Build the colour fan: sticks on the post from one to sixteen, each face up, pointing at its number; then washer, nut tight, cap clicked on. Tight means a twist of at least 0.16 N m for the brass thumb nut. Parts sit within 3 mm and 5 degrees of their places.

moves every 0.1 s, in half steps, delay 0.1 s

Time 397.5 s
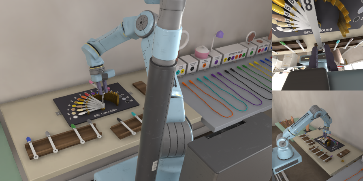C534 R479693528524592471577500563017e522598506

R500512500
R500518500
R500522500500500502500
R500522500e504514511
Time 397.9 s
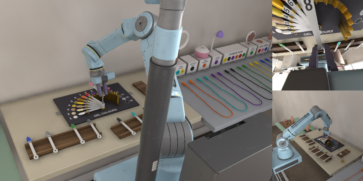C534 R479696528524593471577500563017e522600507

R500518500e504514511
R500512500
R500508500
hold
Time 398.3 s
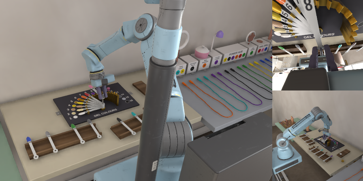C534 R479699528524593471577500563017e522602509

R500502500
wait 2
R500506500
R500514500
R500520500
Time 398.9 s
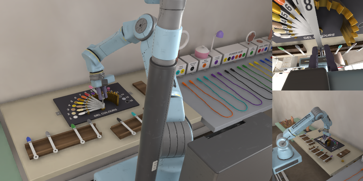C534 R479700528524593471577500563017e522603509

R500522500
R500522500
R500520500
R500516500
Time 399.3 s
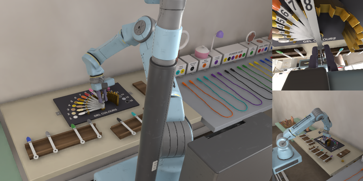C534 R479705528524593470577500563017e521605511

R500512500
hold
hold
hold
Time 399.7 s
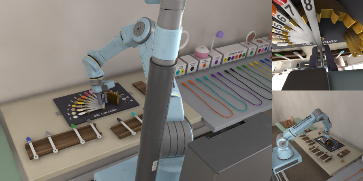C534 R479707528524593471577500563017e521607512

R500500500500500500510
R500500500500500500505
hold
R500500500
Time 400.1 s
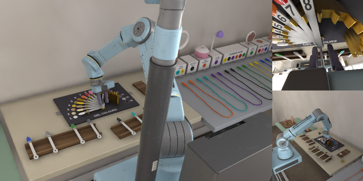C534 R479707528524593471577500563027e521607512

hold
hold
hold
R498496500
R498488498
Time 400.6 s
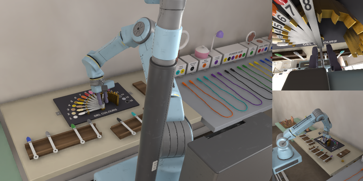C534 R479707528524593471577500563022e521607512

R498478498
R500460500
R500434500
R523426499e528452474
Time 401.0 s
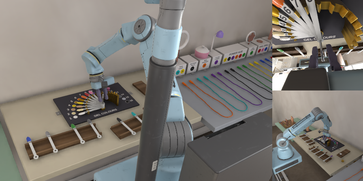C534 R478700528524593471577500563022e521604510

R562440495e555450475
R599466495
R616484495500502500500
R624498495500504500500
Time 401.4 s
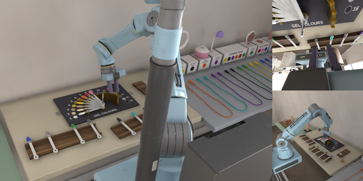C534 R494689527523593471577500563022e532593504

R625504493
R626512493500502498500e574480480
R626522493500502498500
R620532496
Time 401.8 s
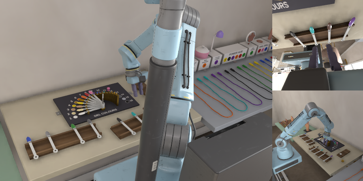C534 R521691525523593471579500561022e548586499

R616540495500502500500
R608544493
R595542495500502500500
R575540492500502498500e544518506
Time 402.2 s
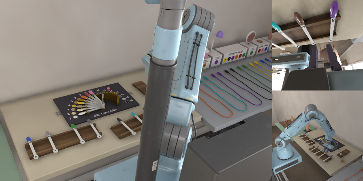C534 R546700524522593470580500560022e561587497

R555538492
R535532491
R518524492500500500500
R507514495
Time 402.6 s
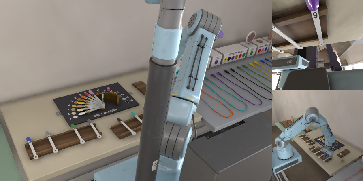C534 R557707522522593470580500560022e568591499

hold
hold
hold
R504504493
R509508486
